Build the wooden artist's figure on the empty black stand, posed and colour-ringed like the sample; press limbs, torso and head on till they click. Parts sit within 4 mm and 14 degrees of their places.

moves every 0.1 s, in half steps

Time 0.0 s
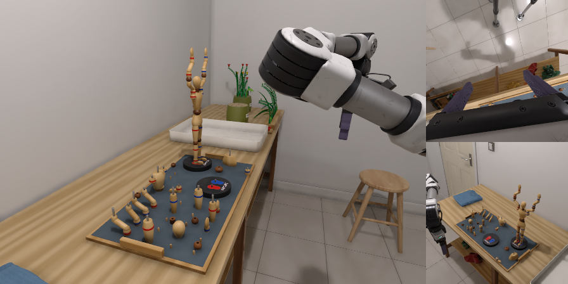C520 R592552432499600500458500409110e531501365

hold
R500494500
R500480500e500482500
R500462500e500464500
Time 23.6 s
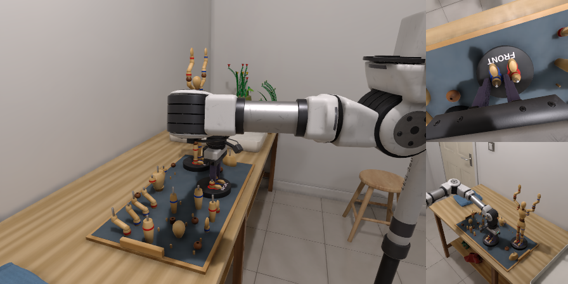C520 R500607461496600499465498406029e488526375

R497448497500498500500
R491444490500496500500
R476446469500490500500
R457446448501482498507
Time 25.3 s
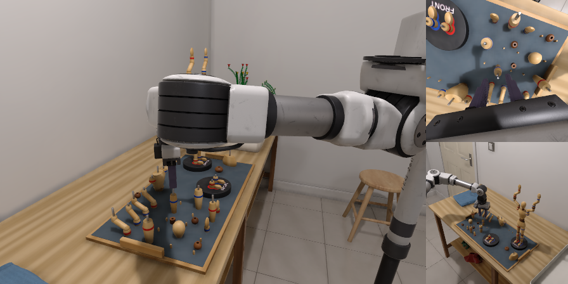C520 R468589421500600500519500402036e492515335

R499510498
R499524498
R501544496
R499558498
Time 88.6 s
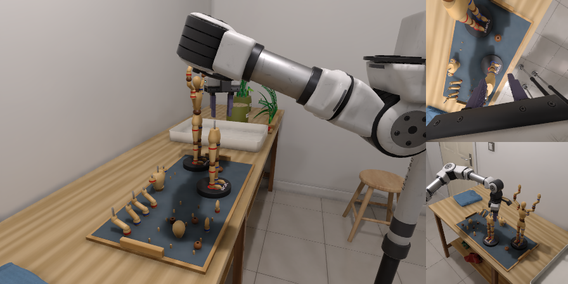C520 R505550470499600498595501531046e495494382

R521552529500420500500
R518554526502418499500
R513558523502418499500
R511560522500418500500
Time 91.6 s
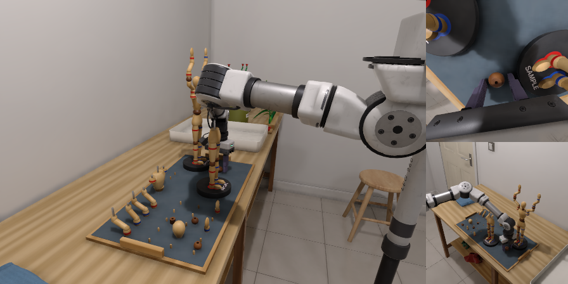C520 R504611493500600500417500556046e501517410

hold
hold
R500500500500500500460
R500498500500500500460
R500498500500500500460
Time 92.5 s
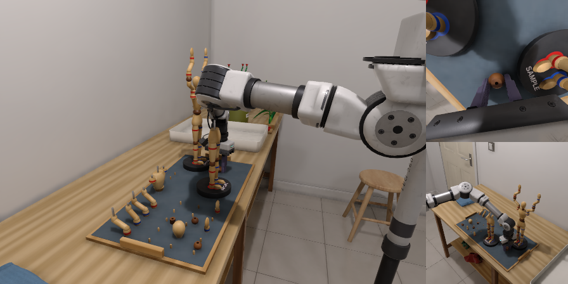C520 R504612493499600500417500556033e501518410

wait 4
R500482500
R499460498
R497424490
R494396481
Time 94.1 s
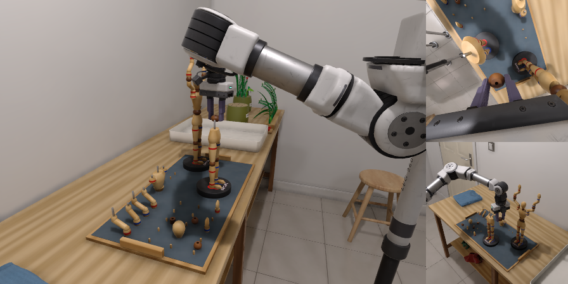C520 R500551474500600500417500556033e496491383

R491434407e488488410
R495466420e486510425
R497504453500500500500e484528455
R497526482
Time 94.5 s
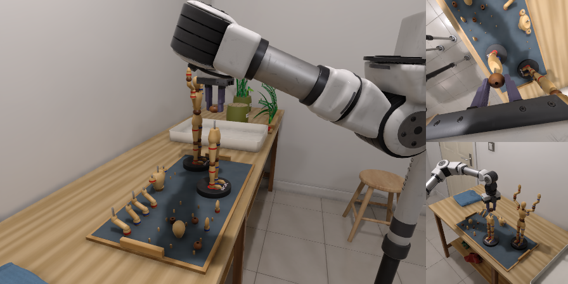C520 R499543458500600500417500556033e493492367

R499526498
hold
hold
hold
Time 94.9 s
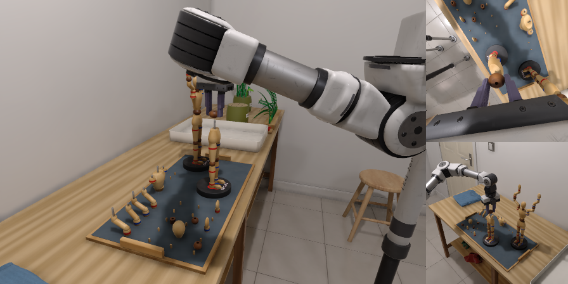C520 R499546458500600500417500556033e493493367

R502504499
R504508499499500498500
R503510497
R502510499
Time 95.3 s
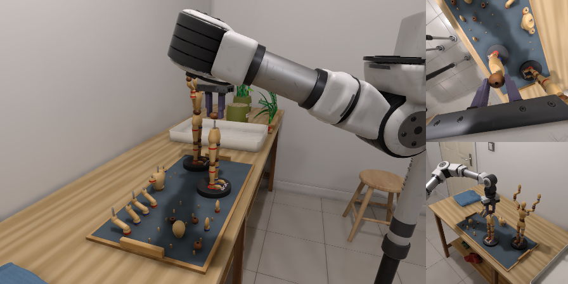C520 R500548457500600500417501556033e493494367

R502512499
R500512500
R500512500
R500512500
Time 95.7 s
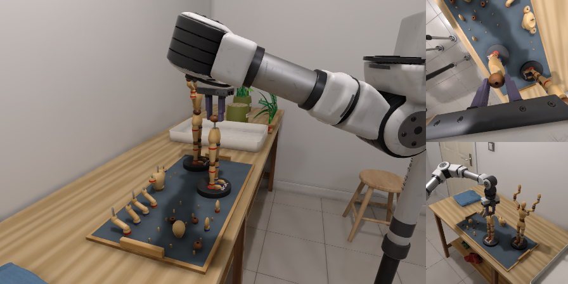C520 R500550457501600500417501556033e492495367

R500514500
R500512500
R500512500
R500512500
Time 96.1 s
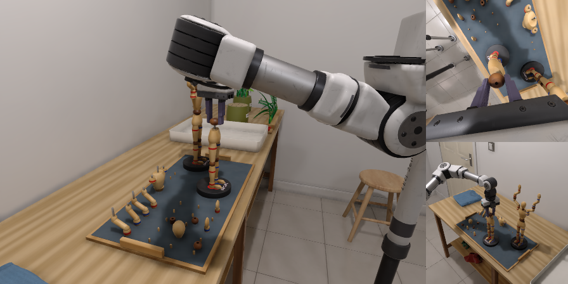C520 R500553457500600500417500556033e492496367

R500512500
R500512500
R502512499
R500512500
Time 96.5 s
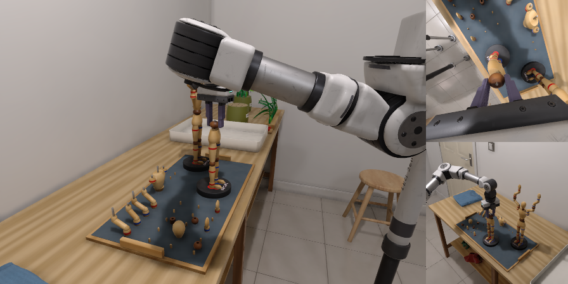C520 R500555457500600500417501556033e492497367

R500512500
R500512500
R500512500
R500500500
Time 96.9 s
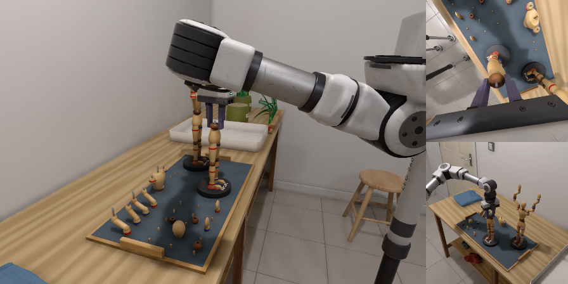C520 R500556457500600500417500556033e491498367

hold
hold
hold
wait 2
R498500501500500500511
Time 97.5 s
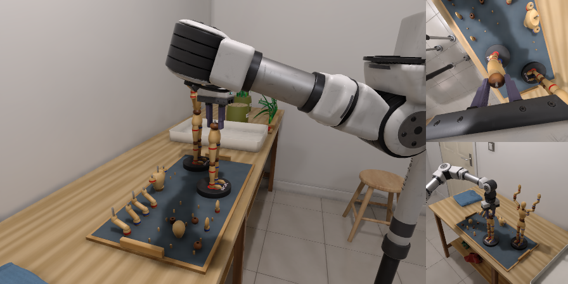C520 R500556457500600500417500556033e491498367

hold
R500500500
hold
hold
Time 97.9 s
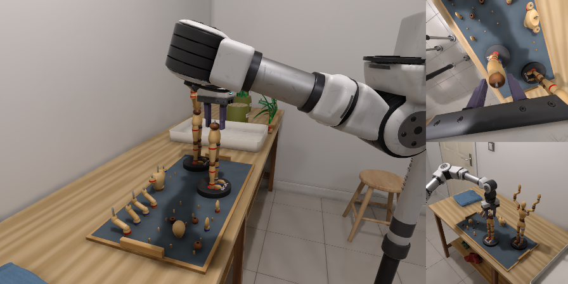C520 R500556457500600500417500556044e491498367

hold
R500492500
R500478500
R498462499500506500500
R491450498500514500500
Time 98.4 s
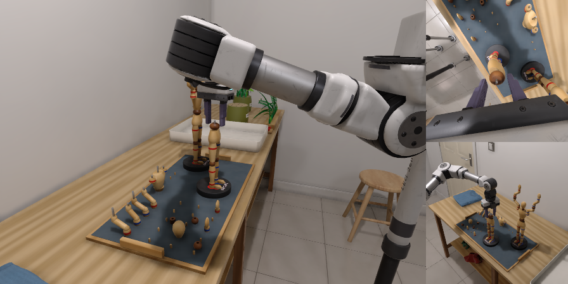C520 R500552457500600500418500557044e492496367

R478454496500530500500
R457468494500548500500
R441490490502562499504
R433508491502572499500
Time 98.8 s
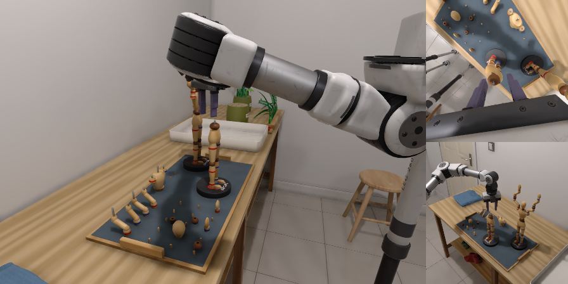C520 R492546456501600500438500578044e492496366

R435520490502576499508
R439528493500578500500
R444532494501578502500
R449536496502580501503
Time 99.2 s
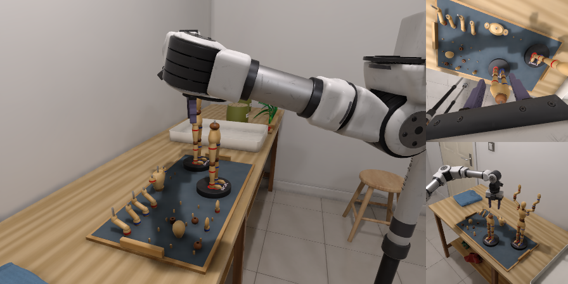C520 R480550454501600499486501599052e490503365

R451540496502580501500
R453544497502580501500
R458544498502580501500
R463546501502580499500
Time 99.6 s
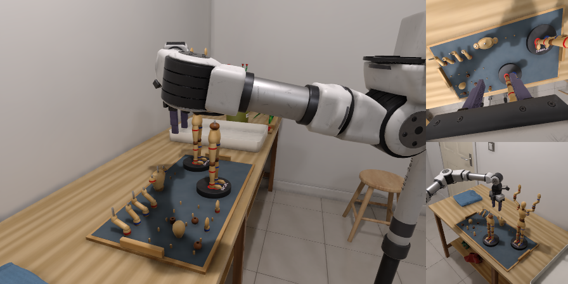C520 R470559454500600500541500591055e488510365

R463546501500582500500
R463548503501582502500
R464548504502580501500
R464550504502580501500
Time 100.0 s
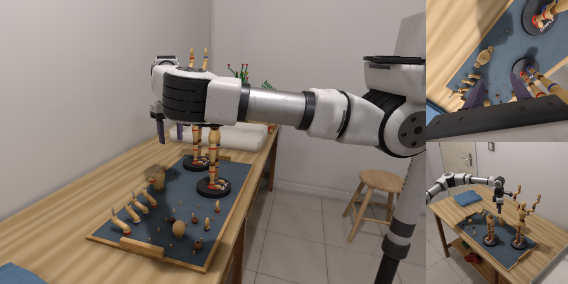C520 R463568454500600500583500556055e488516367

R464550504502580501500
R462550505502580501500
R464550504502578499500
R464552504501574502500
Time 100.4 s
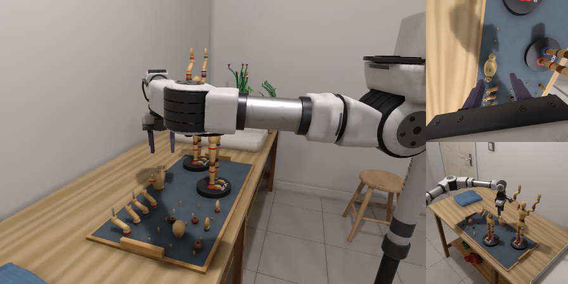C520 R456577455500600500599500510055e487522370

R473550506501562502500
R484544503501546502500
R492530500502528499500
R498514501502514499500
